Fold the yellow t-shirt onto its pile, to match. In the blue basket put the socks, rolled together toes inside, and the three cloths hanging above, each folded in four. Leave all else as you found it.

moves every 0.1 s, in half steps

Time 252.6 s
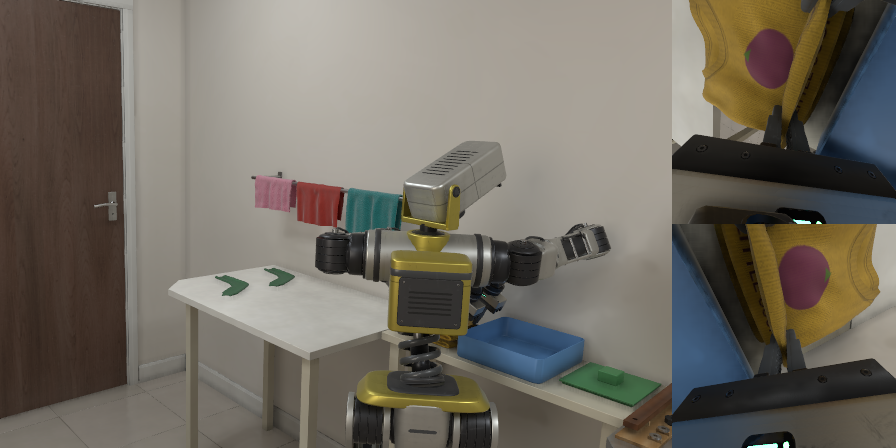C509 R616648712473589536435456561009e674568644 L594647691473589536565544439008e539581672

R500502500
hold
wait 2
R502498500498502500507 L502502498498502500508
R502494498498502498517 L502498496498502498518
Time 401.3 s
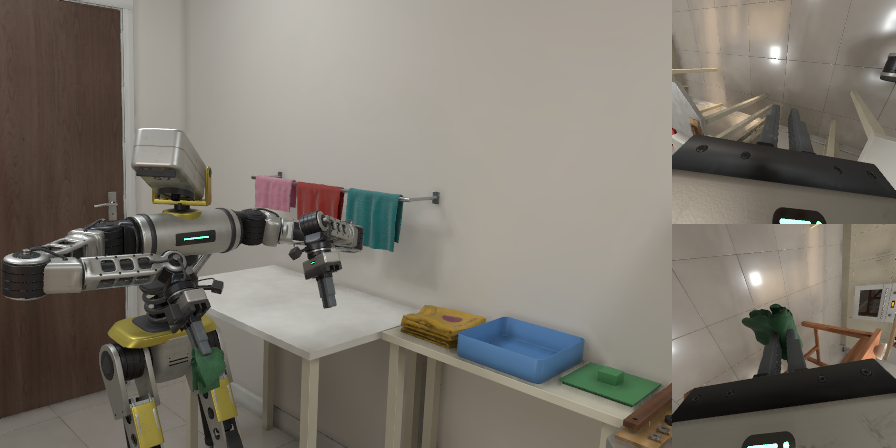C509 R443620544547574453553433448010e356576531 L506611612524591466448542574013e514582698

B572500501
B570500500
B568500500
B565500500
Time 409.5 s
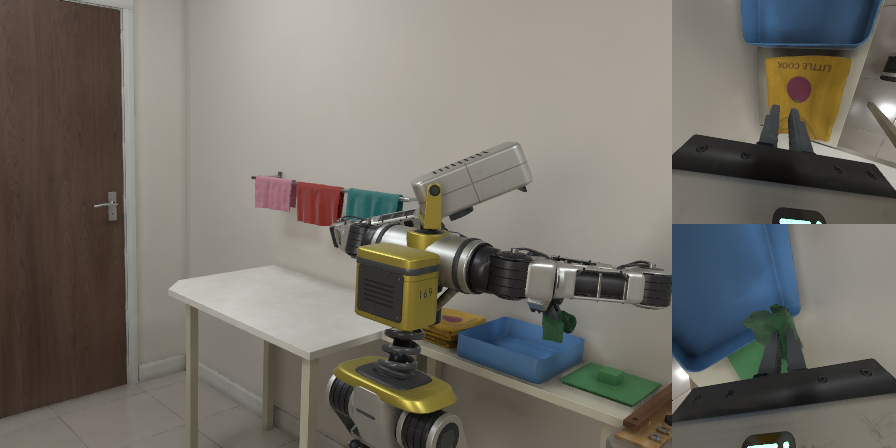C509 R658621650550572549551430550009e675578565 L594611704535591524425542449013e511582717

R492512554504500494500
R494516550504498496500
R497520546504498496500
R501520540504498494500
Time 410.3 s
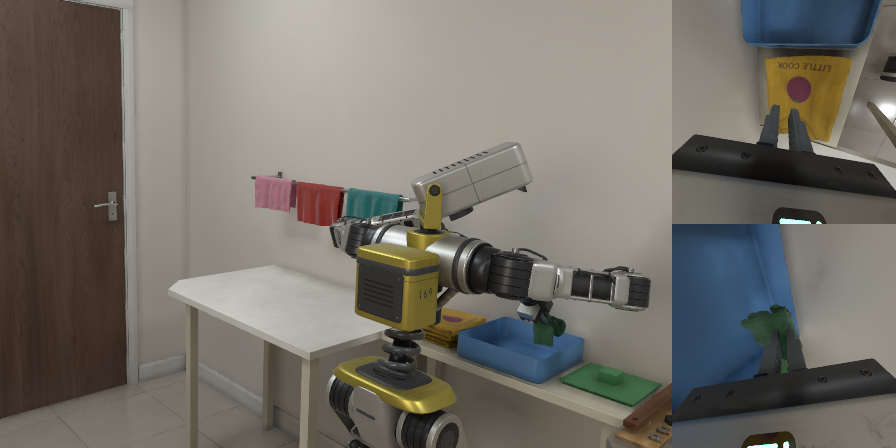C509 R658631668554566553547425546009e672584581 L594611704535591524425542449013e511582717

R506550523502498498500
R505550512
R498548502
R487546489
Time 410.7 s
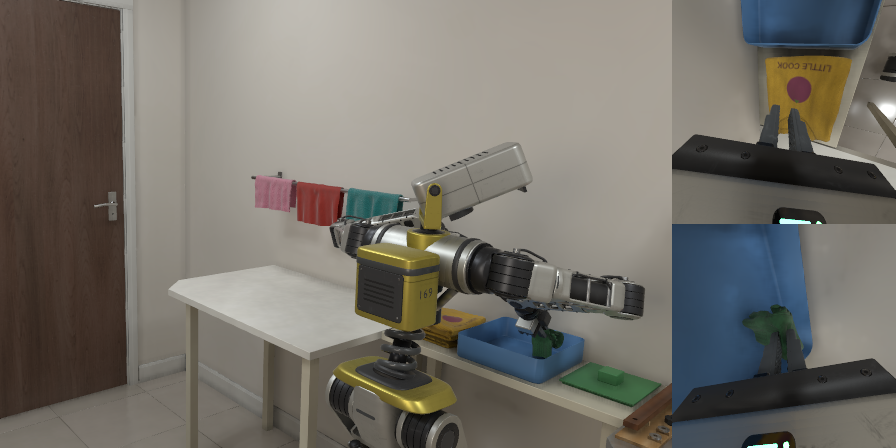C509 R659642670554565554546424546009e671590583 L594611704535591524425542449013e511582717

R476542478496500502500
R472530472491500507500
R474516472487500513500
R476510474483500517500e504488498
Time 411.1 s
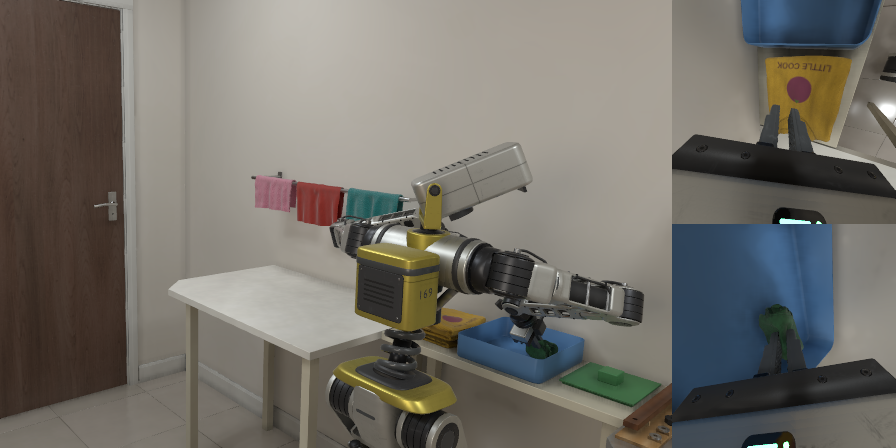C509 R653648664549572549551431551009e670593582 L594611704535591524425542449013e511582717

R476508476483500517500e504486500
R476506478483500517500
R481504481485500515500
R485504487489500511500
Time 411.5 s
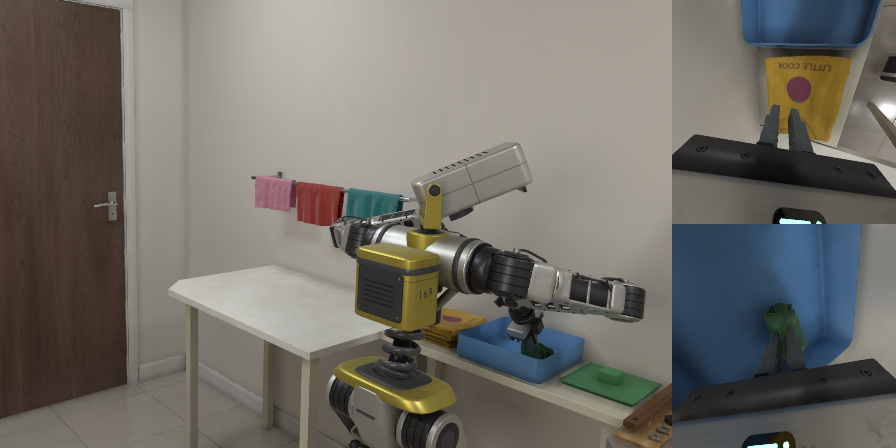C509 R649649659540582540559443558009e671591582 L594611704535591524425542449013e511582717

R489502489491500509500
hold
R498500498
hold
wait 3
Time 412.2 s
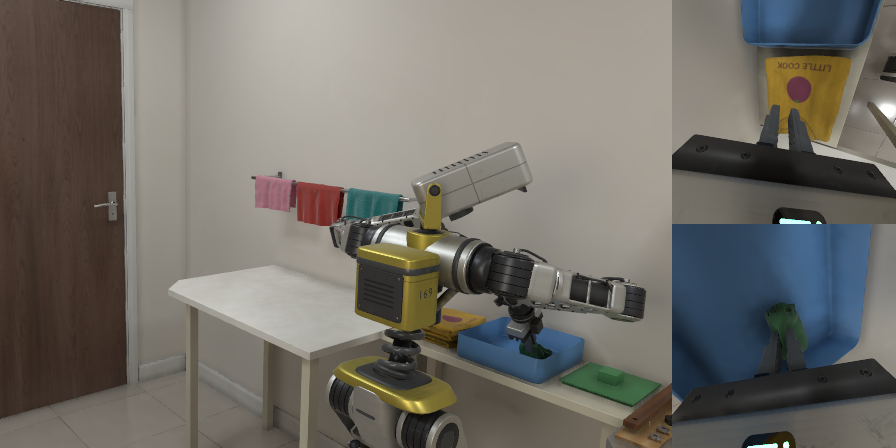C509 R647649658538585537560447559009e671591582 L594611704535591524425542449013e511582717

R494502496494500506500
R489502489489500511500
R483502483485500515500
R480502478481500519500
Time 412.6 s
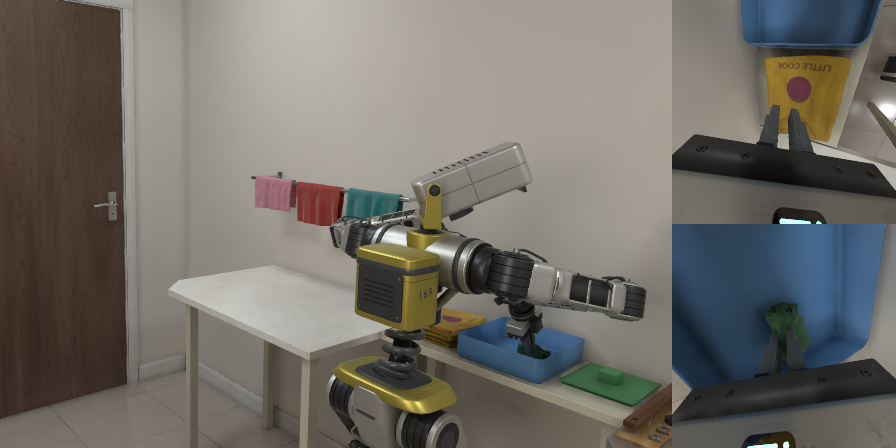C509 R645649656532589532564455563009e671590582 L594611704535591524425542449013e511582717

R478502478480498521500
R478502478480498521500
R478504478478500520500
R477504480478500522500
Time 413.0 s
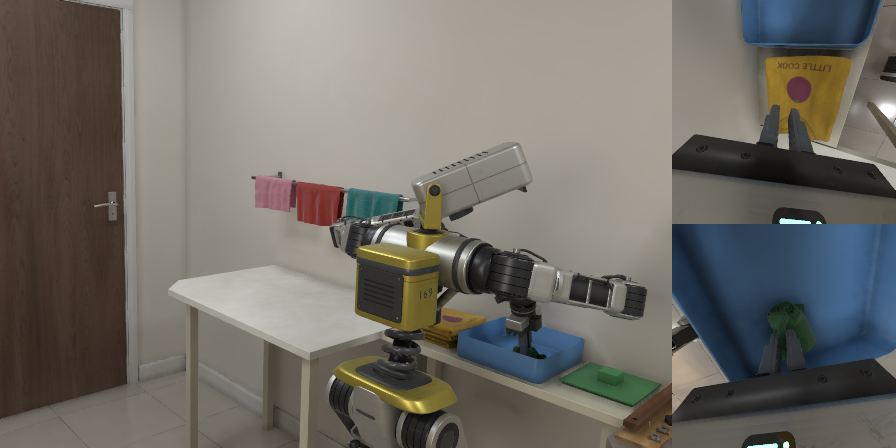C509 R641650652520596520568472568009e671590582 L594611704535591524425542449013e511582717

R479502480478500522500
R481502481480500521500
R479502480480500521500
R479502480478500520500
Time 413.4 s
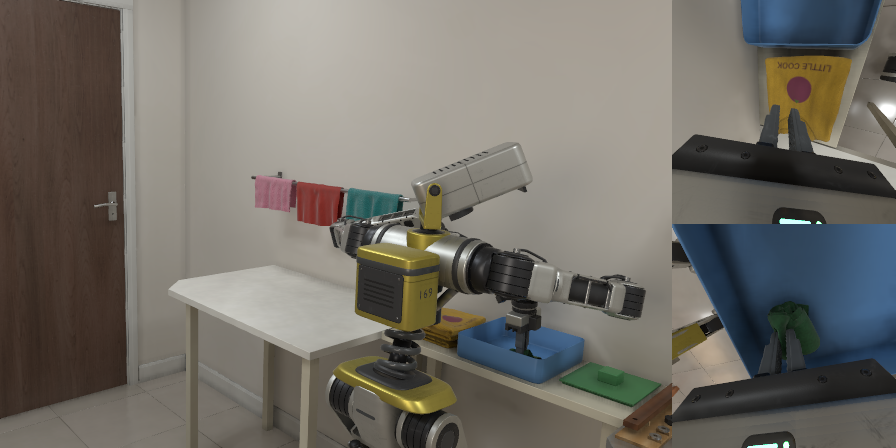C509 R636650647502600503571496571008e671590583 L594611704535591524425542449013e511582717

R483502483481500519500e497498510
R485502485483500517500
R489502487487500513500
R491502491489500511500
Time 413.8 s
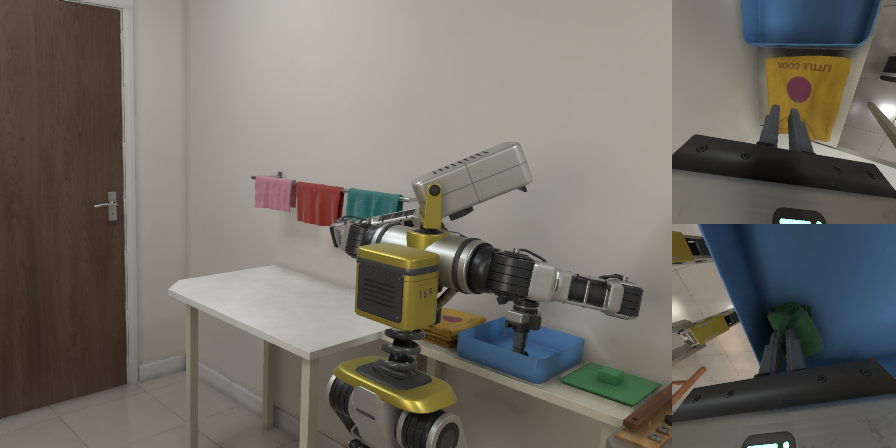C509 R633651644490599490570514570008e670590585 L594611704535591524425542449013e511582717

hold
hold
hold
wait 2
L509506489492500497500
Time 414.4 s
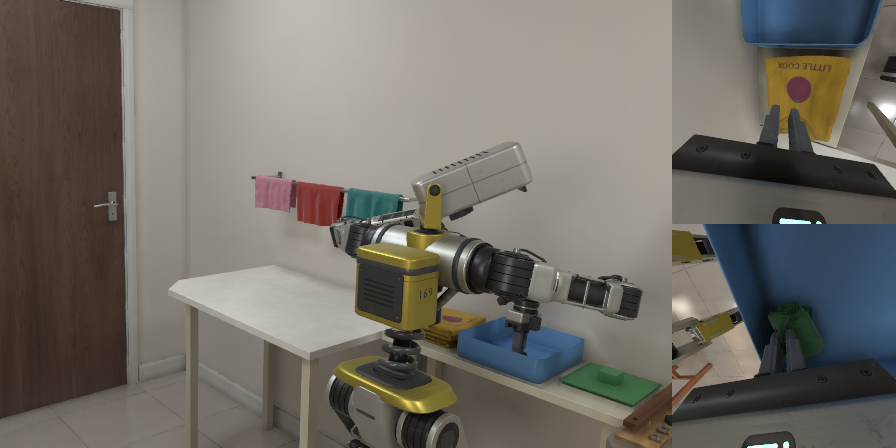C509 R632651644488599488570517569008e670591585 L594611704535591524425542449013e511582717

L518514475484500495500
L529522462475500492500
L536524453469500492500
L538526447467500490500
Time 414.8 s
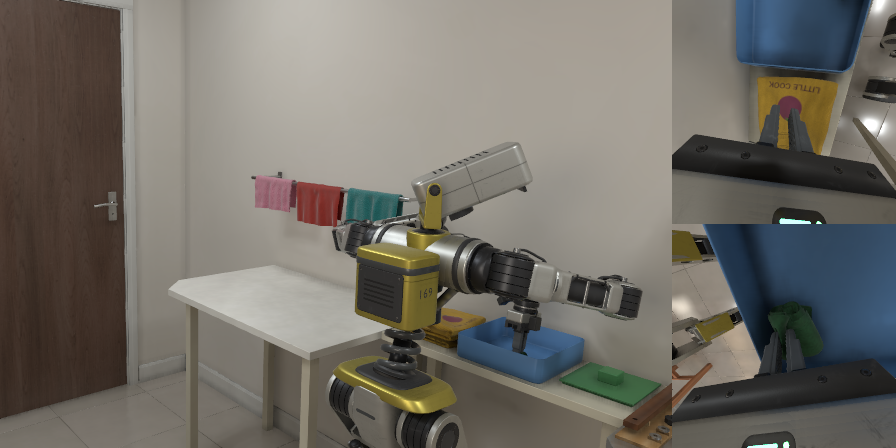C509 R632651644488599488570517569008e670591585 L600615697539592508427537443013e513585717

L536526447467502490500
L536526447467502490500
L538526447467500490500
L538524447467500490500
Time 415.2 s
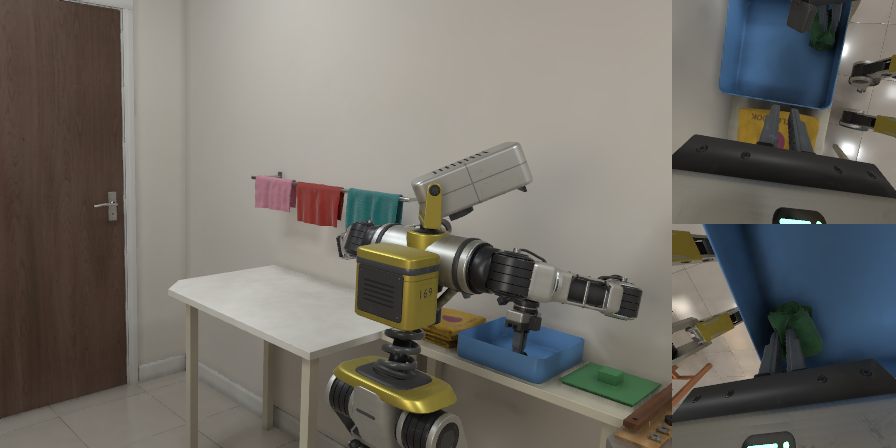C509 R632651644488599488570517569008e670591585 L608621685546588486429527435013e517592716

L536522451467500490500
L529518462475500492500
L520512473482500495500
L511506485490502497500
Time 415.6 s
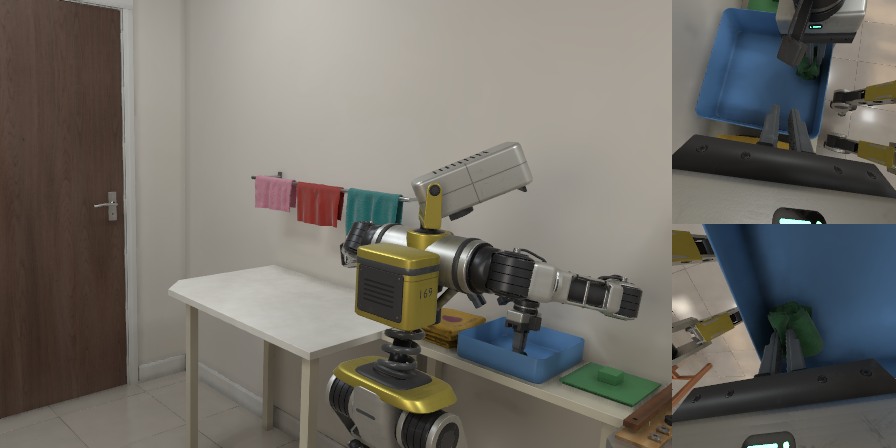C509 R632651644488599488570517569008e670591585 L614625677551581470430518431013e519597714

L502502496
hold
hold
R496500496
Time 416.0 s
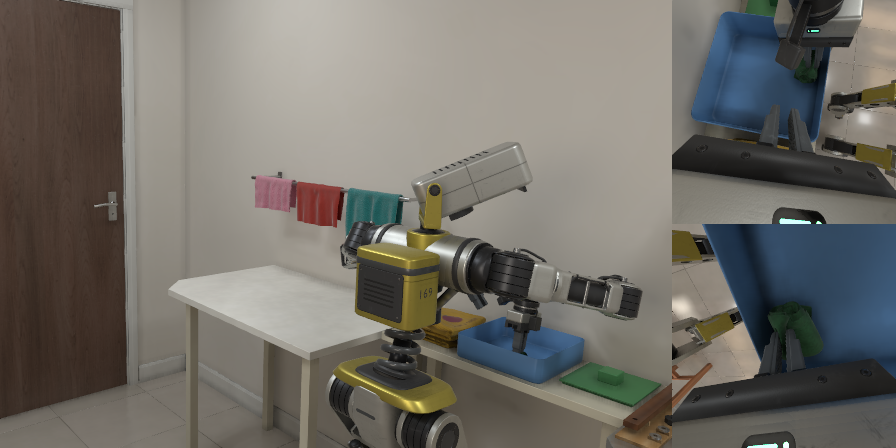C509 R632651644488599488570517569008e670591585 L614625676551580468430517431013e519598714

R494500494 L500500500
R492500493
R494500494
R496500496
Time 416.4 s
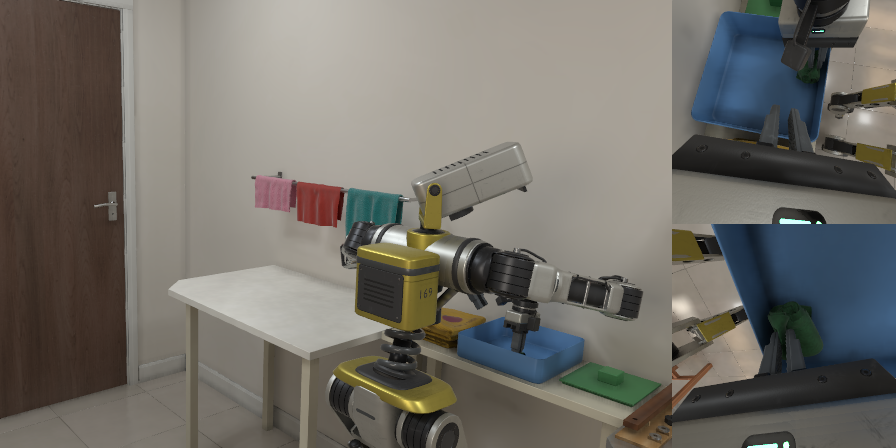C509 R631651642488599488570517570008e670591585 L614625676551580468430517431013e519598714

hold
hold
R502500502500500500507
R504502504500500500513
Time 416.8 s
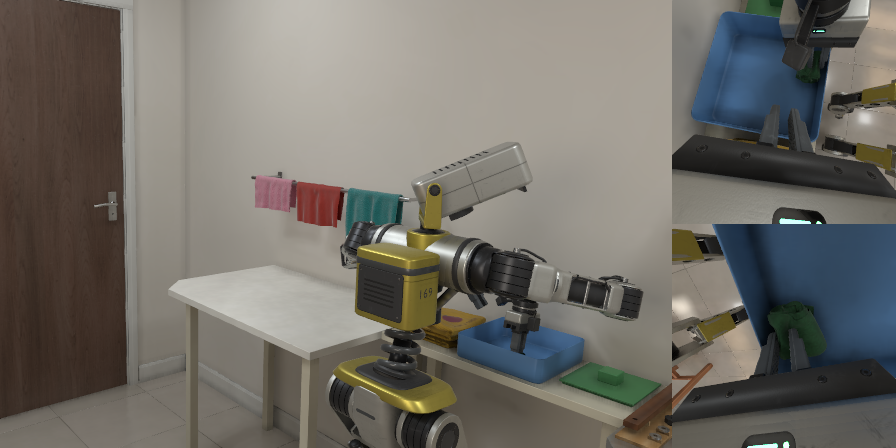C509 R631651642488599488570517569021e670591585 L614625676551580468430517431013e519598714

R504502504
R504500504500500502505
R504500504
R504498504
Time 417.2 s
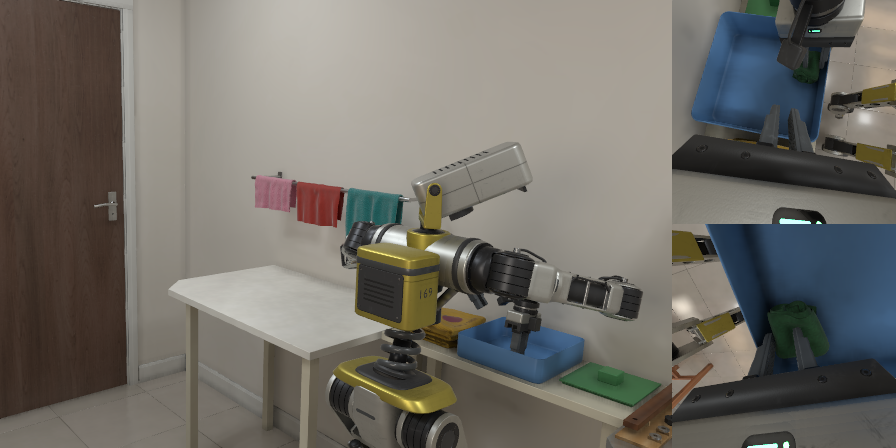C509 R632651643487598488570518569026e670591585 L614625676551580468430517431013e519598714

R504494504
R504490504
R504484502
R502478502500500498504
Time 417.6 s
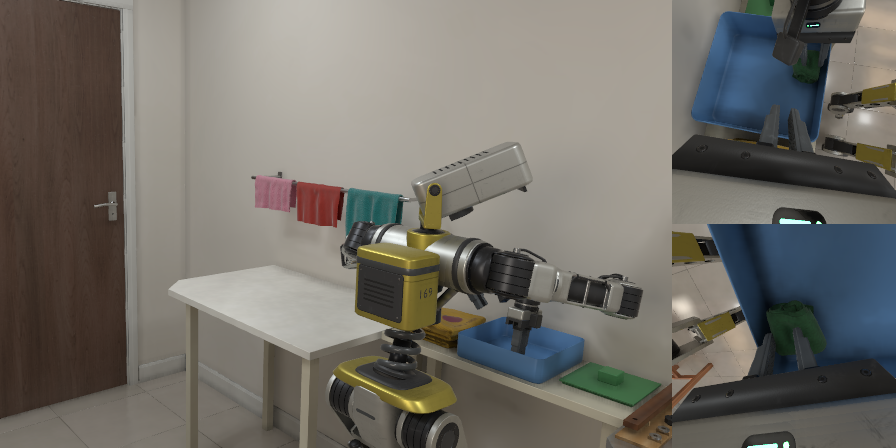C509 R633648644487598488570517569026e670590585 L614625676551580468430517431013e519598714

R504472502
R504466504
R506460506
R506456506
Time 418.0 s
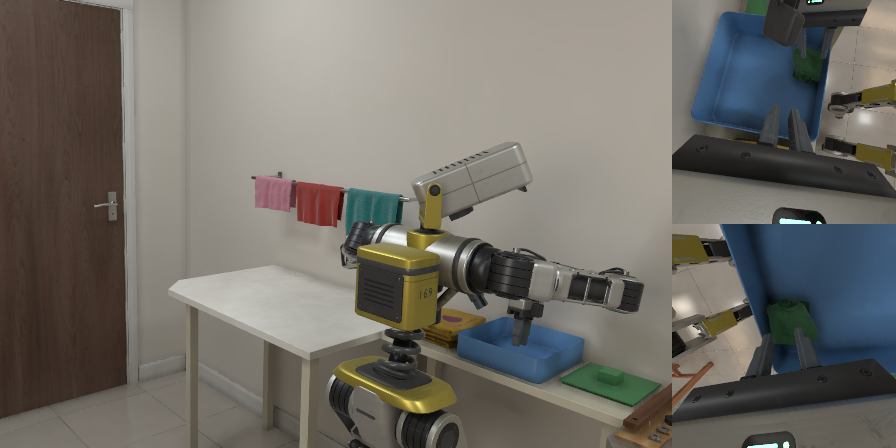C509 R634641645488599488570517569030e670587586 L614625676551580468430517431013e519598714

R506456506
R504460504500500502503
R504466504
R504474502
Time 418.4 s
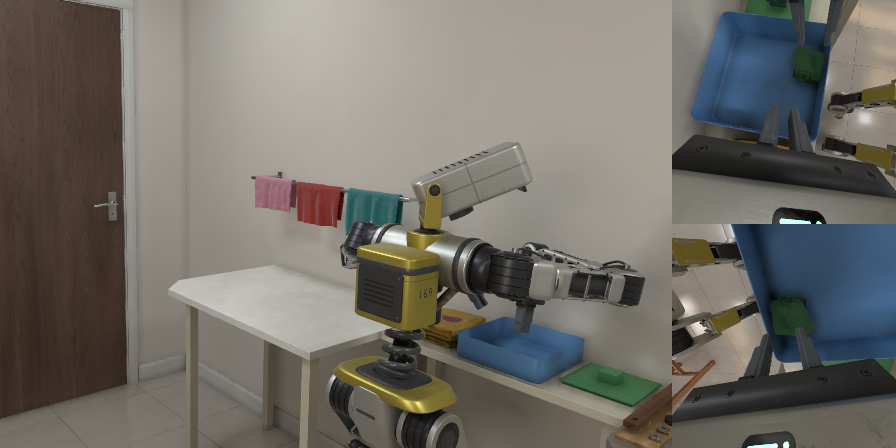C509 R635633646487598488570517569033e671583587 L614625676551580468430517431013e519598714

hold
R500496500
R500500500
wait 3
R506488502505500492500 L502488504506496496500
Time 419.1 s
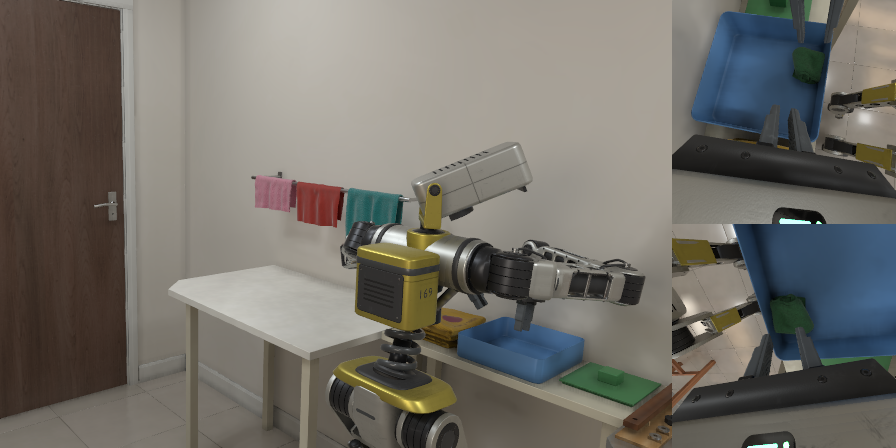C509 R635631646488599488570517570033e671582587 L614625676551580468430518431013e519598714

R512472507513500485500 L505474508515494493504
R517456509520500479500e507466486 L507458513521492490500
R521446512524500476503e507458484 L509450515525490488505
R523442512526500472500 L509446519529488488500
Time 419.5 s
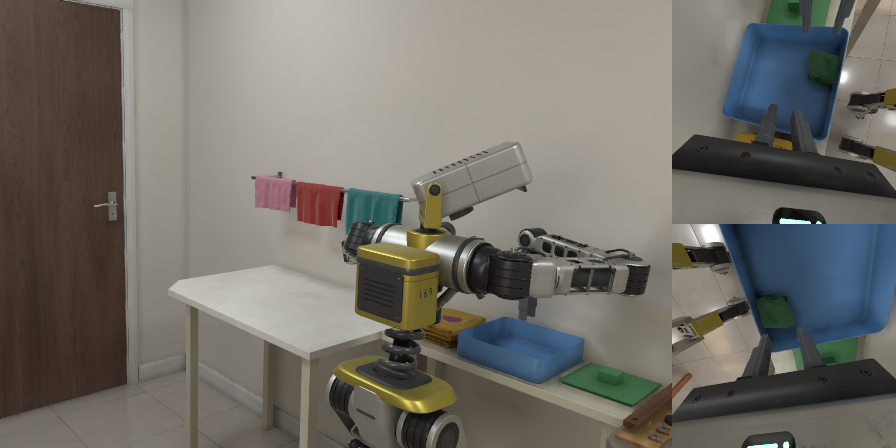C509 R639622648504600504571495571036e672576585 L616616679559579485437534431020e520594715

R521440512528500472500 L511444519529488486503
R523440512528502472500 L511442517529488486500
R523438514526502472500 L509442517529488488503
R523438512526500472500 L509442517529488488500
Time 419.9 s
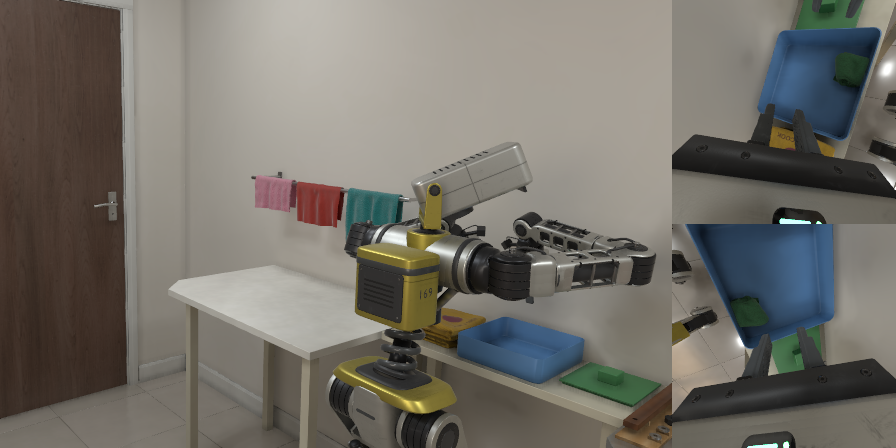C509 R643608651525594524567466566036e673569581 L618603683567574508447555435026e525589717

R521438512526500472503 L509444517529488486503
R521436512526500472500 L509444517529488486500e528466502
R521436512526500472500 L509442517529488488500
R523436512528500472500 L509440517529488488500
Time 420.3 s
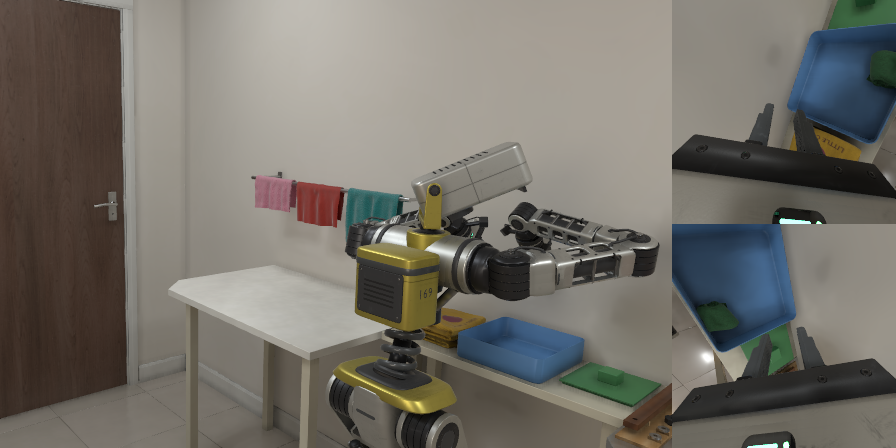C509 R648595653543580541557441556039e673563579 L620591687572564529458572445029e531582718

R523436512528500472505 L507442517527488486505
R521434510526500472500 L507440517527490486500
R519434509526500472500 L507440517529490488503
R519434509526502472500e497476490 L507440517529488488500
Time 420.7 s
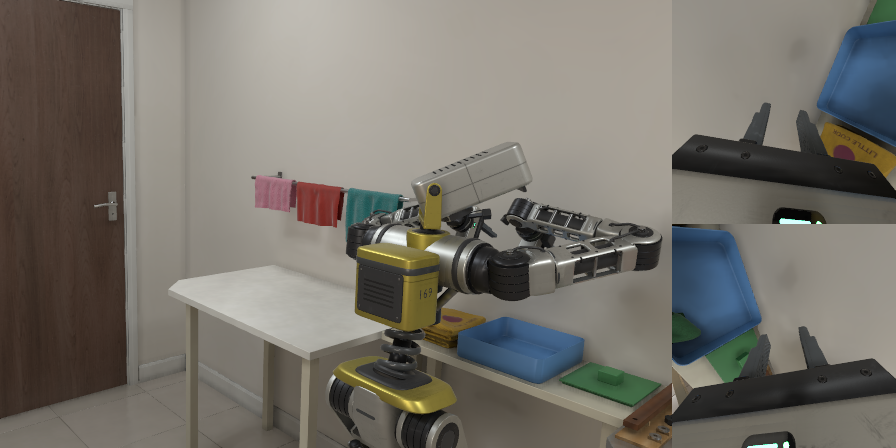C509 R652581656557560556543420542041e672558576 L621578690574549547470586459037e537576717

R519434509528502472500e497476488 L507440515529488486503
R519432509528500472500 L507440517529488486500
R520432507526500472503 L505440514529488488500
R518438507524500474500 L505444514527488488500
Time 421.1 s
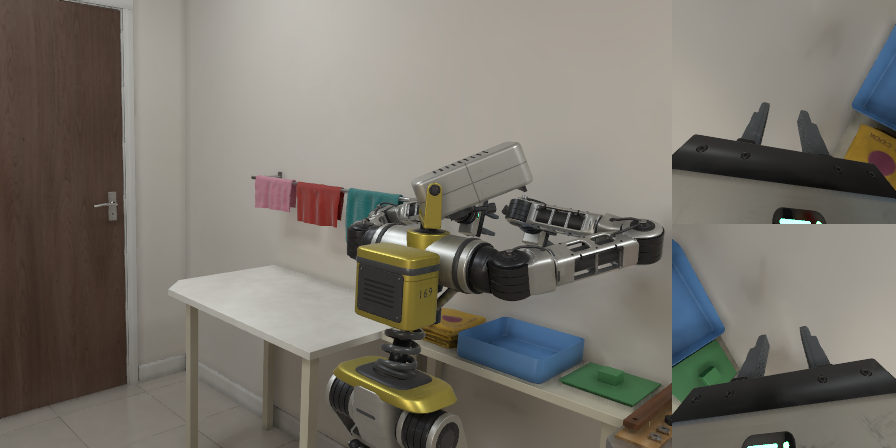C509 R657566657568535565525406524044e672554573 L622565693573530561481595476040e542569716

R514444507522500476500 L505450512523490490503
R512456505517500481500 L503460510519492491500
R508468503513500485500 L502470506515494493500
R504482502 L502482502
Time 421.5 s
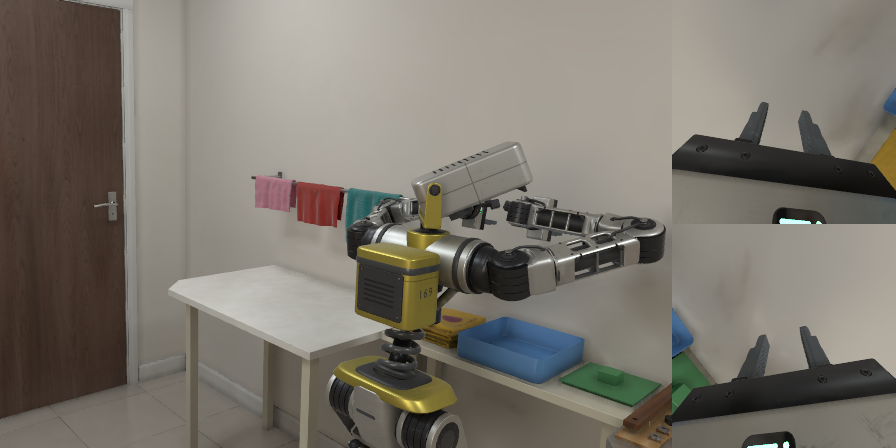C509 R659558658571519568513402514044e672553572 L623558695571518568487598487043e544565715

hold
R500498500502500500500
R500500500
hold
hold
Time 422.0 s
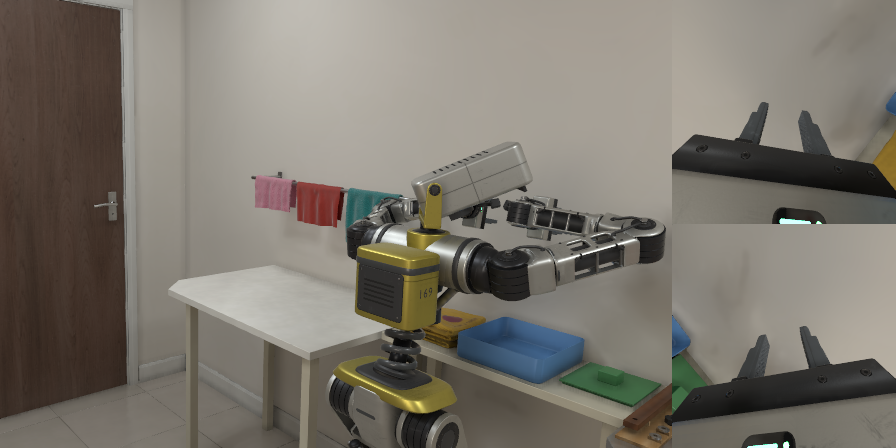C509 R659557658571517568512402512044e672553571 L623557695571518568488598487043e544565715

hold
hold
L500502502
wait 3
B499500498
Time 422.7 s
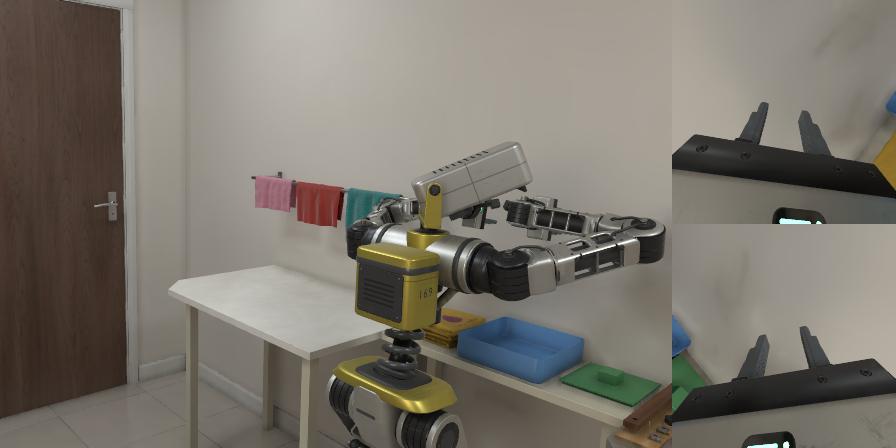C509 R659557658571517568512402512044e672553572 L623557695571518568488598487043e544565715

B497500494
B493500487
B490500480
L500498496 B486500473
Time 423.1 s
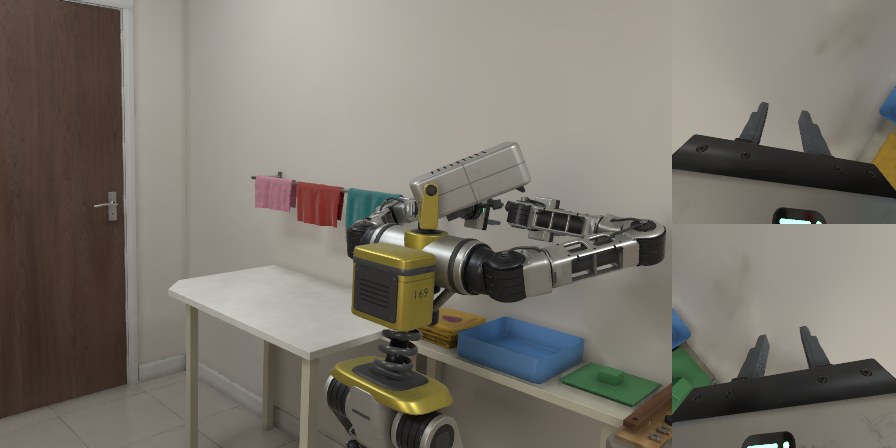C509 R659557651574517565513402512044e669553566 L625557690574518565487598488043e546565714

R500500498 B483501467
L500500498 B480501460
B477501454
R500500498 B474501448
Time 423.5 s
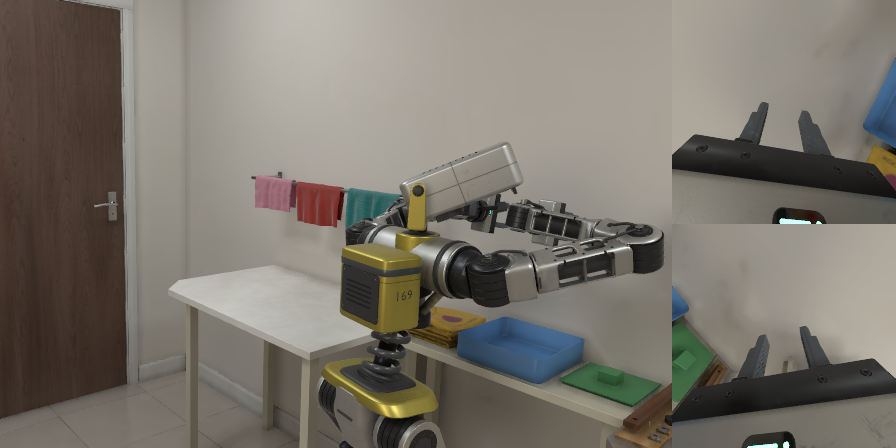C509 R659557632582517555514402510044e659553547 L630557674581518555486598489043e554565708

L500500498 B471501443
B468502438
B466502433
B464503428
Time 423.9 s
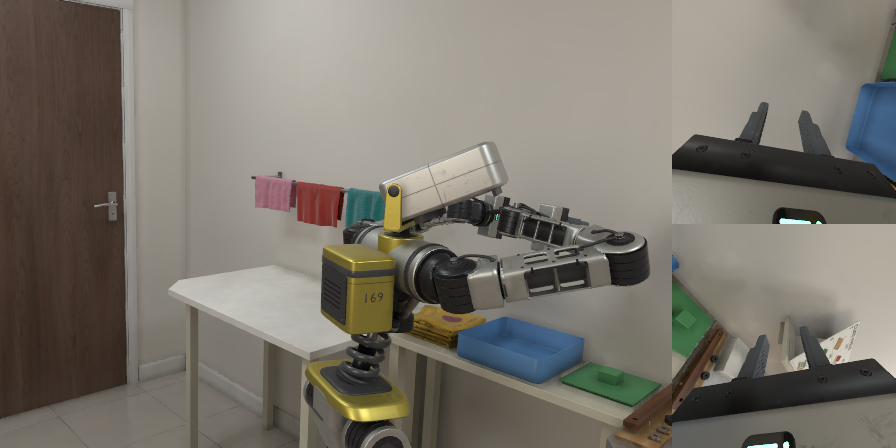C509 R653557602591517539516402507044e638553520 L632557649590518539484598492043e564565698

R500500498 B462503425
L500500500 B461503422
B459503420
B458503417
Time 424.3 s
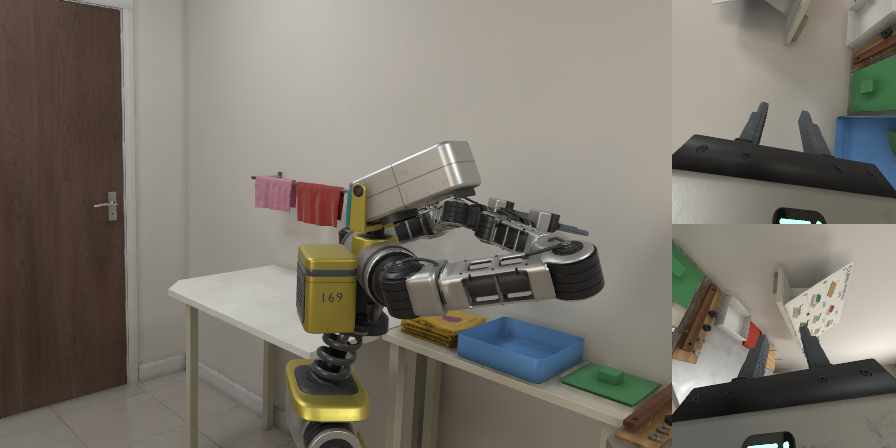C509 R638557568597517516517402503044e605553492 L630558619597518517483598496043e574565682

B457503415
B457503414
L500500500 B457503414
B457504415
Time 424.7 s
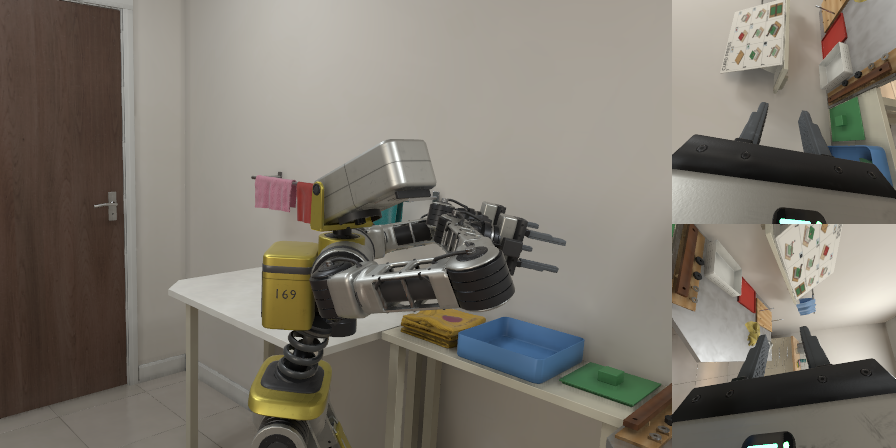C509 R613557536598517491517402499044e562553471 L618558588598518492482598501043e581565663

L500498500500502498500 B457504415
B458503416
L500500500500500500500 B459503418
B460503421
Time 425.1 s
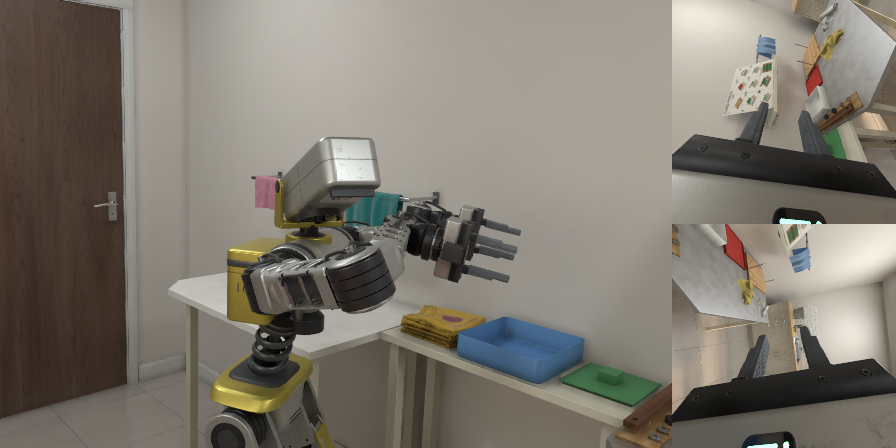C509 R583557513593517467516402494044e516553462 L600557561593517467484599505043e582565643

L500500502 B461503423
B463502427
B465502431
B468502435
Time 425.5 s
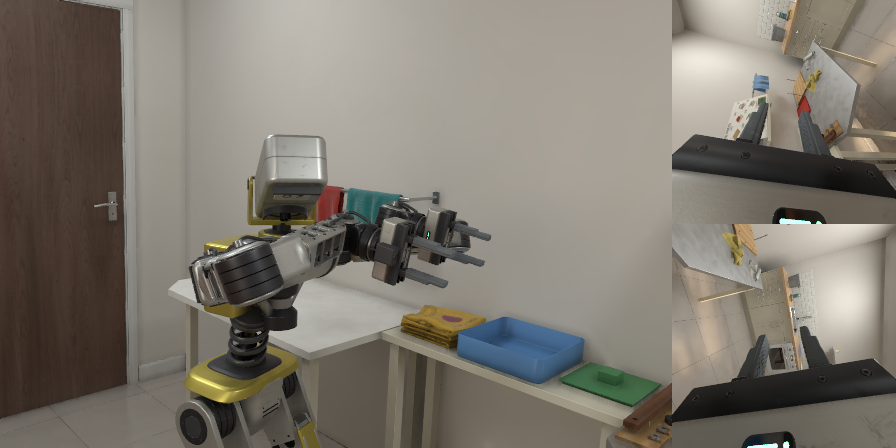C509 R552557499584517448515402491044e475553464 L579557542584517448485599509043e579565626

B470502440
B472502445
R502500500 B475501451
L502500502 B478501457
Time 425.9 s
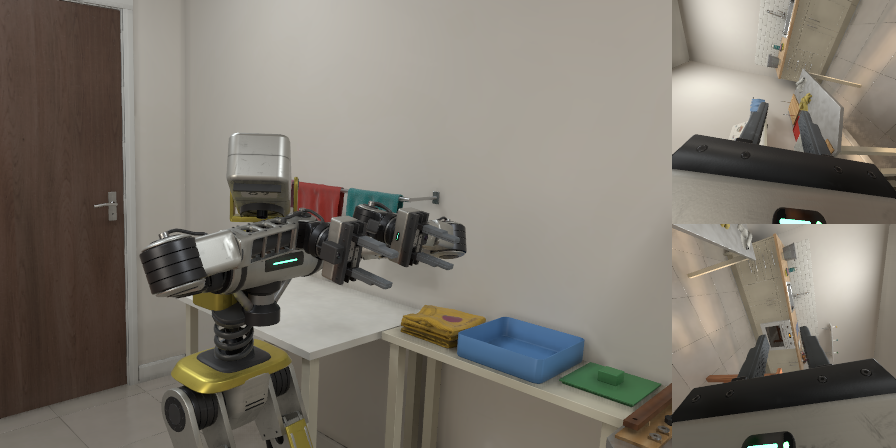C509 R528557493575517436513401489044e445553471 L561557532575517436487599511043e575565614

B482500463
R502500500 B485500469
R502500500 B488500476
B491500483
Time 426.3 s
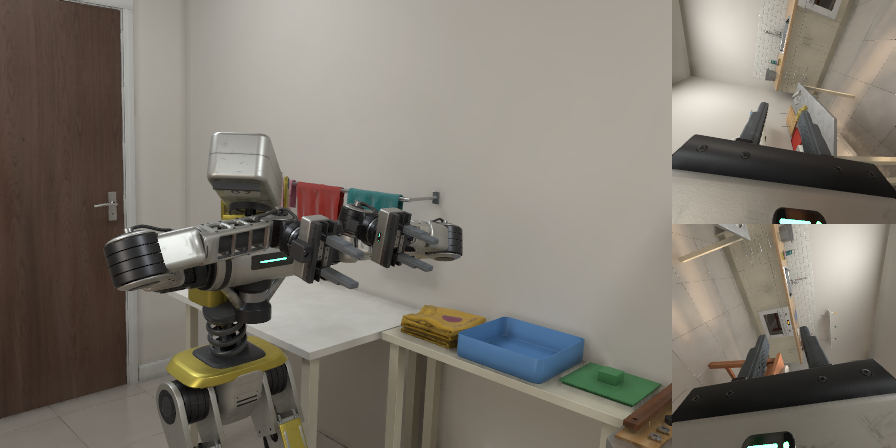C509 R515557491569517429512402488044e429553477 L551557527569517429488599512043e571565607

R504500502 L502502502 B495500490
B497500496
B492500500
B480500501
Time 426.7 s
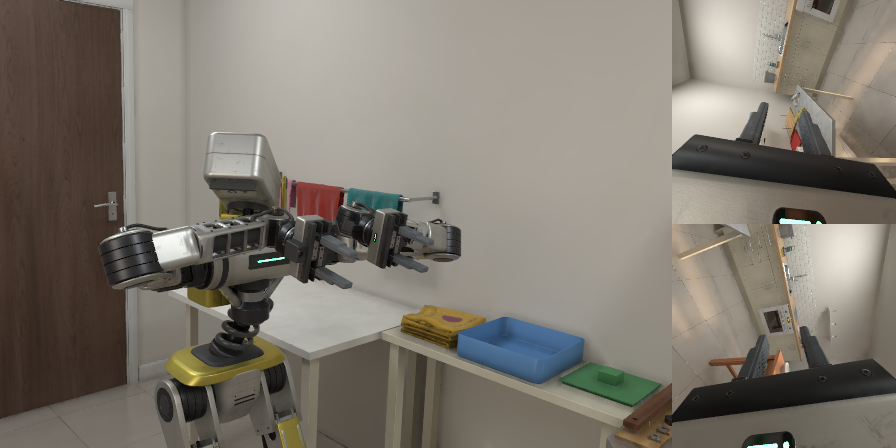C509 R513558493568518429512402487044e426553480 L549558528568517429488598512043e570565607

R496498504 B467500500
L496496506 B456500500
B447500500
B440500500
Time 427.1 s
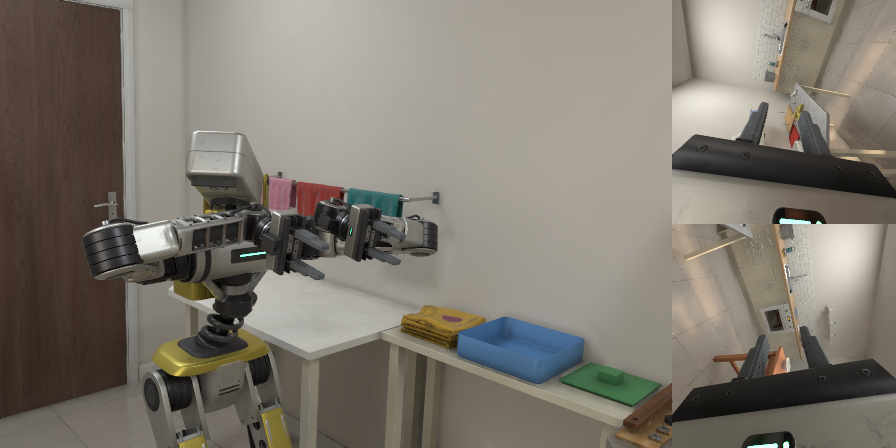C509 R499557507568517429512402488044e414553492 L536558543568517429488598512043e558565620

L498498502 B436500500
B434500500
B436500500
B440500500
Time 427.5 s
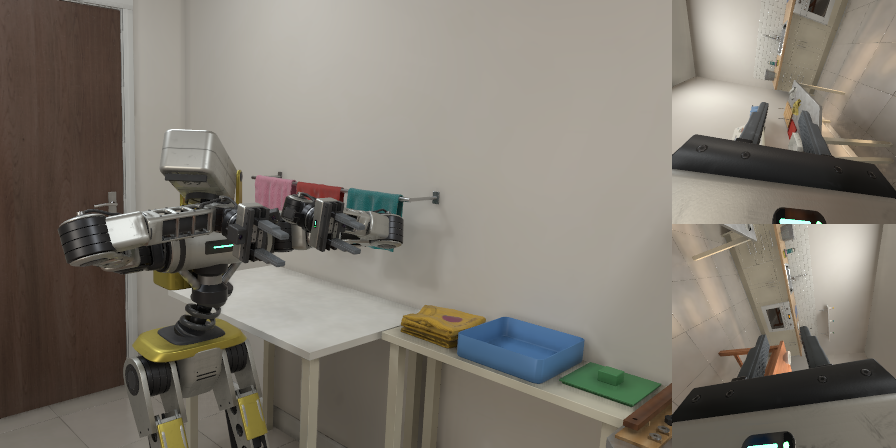C509 R479557528568517429512401488044e395553512 L516557563568517429488599512043e539565640

B446500500
B453500500
B464500500
B476500500
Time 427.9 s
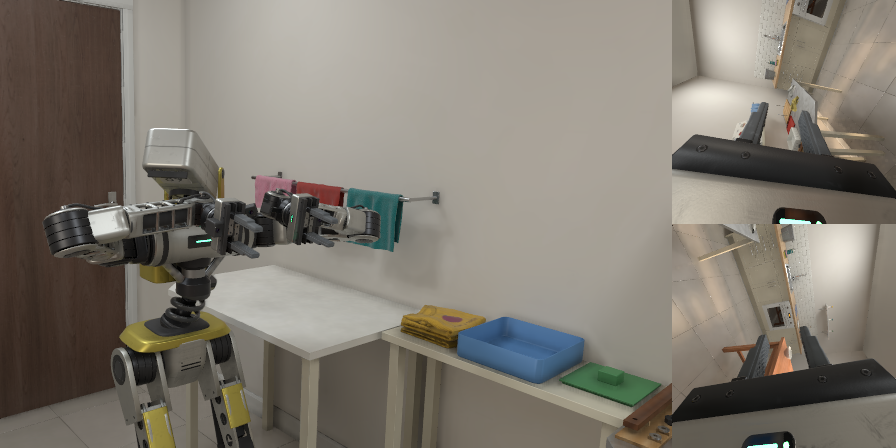C509 R466557541568517429512401488044e380553527 L503557577568517429488599512043e524565655

B488500500
B497500502
B501500507
B501500514
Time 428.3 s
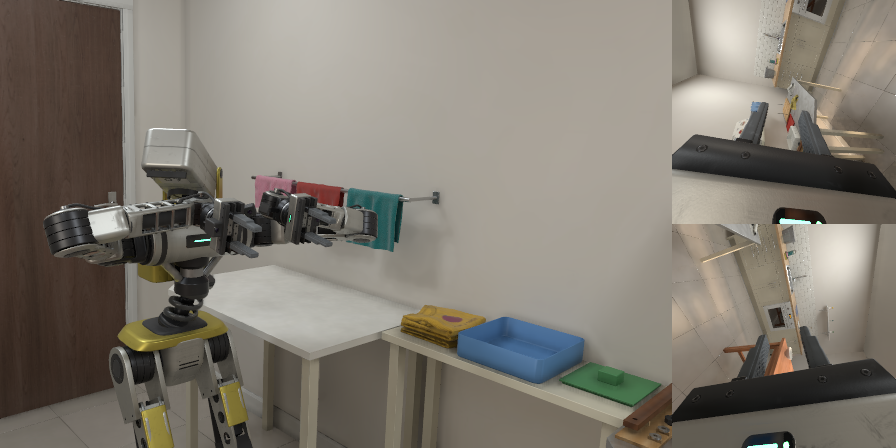C509 R467557543569517430512402488044e379553529 L503557579569517430488599512043e522565658

B500500522
B499500529
R502500500 L502500502 B499500535
B500500541
